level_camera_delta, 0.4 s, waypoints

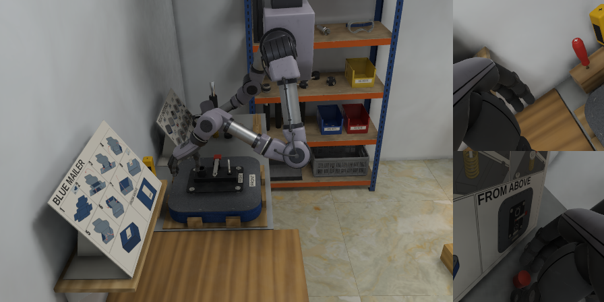R -208 1121 2051, 0 100 0, -21 0 98, 29, tips 15 25 124, 23 70 125, 5 69 125, -11 40 66, -27 38 60. L -207 821 1223, 0 100 0, 100 0 -5, 60, tips 15 -9 125, 24 -85 126, 5 -85 125, -14 -85 122, -36 -85 110. Base. Camera 1143, -4 52 85, 100 7 0

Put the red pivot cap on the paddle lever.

R500505500500500500498t500501500i500497500m500498500r500499500l500499500 L500500500500500500499t500500500i500500500m500500500r500500500l500500500 B500500500
